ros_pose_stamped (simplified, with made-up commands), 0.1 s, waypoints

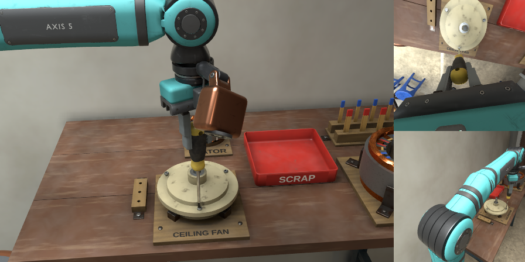R 649 192 232, 4 -4 -100, 70 72 0, 31. Camera 841 -394 639, -26 80 -53, 95 30 -3
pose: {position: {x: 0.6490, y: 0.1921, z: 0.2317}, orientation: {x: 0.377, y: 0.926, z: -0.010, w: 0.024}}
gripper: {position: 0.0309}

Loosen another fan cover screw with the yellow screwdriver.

pose: {position: {x: 0.6494, y: 0.1923, z: 0.2319}, orientation: {x: 0.725, y: 0.688, z: -0.020, w: 0.018}}
gripper: {position: 0.0217}
